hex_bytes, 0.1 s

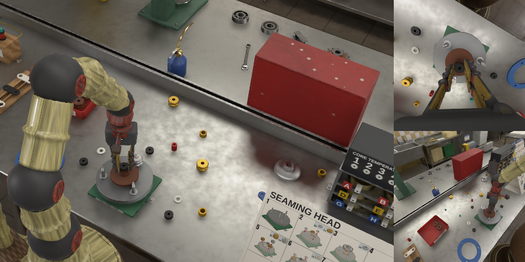R -163 1343 1089, 0 100 0, -100 0 3, 27. Base. Camera 1467, 4 73 68, 100 -5 0

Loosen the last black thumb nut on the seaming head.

80080080080280554ADAE800800800
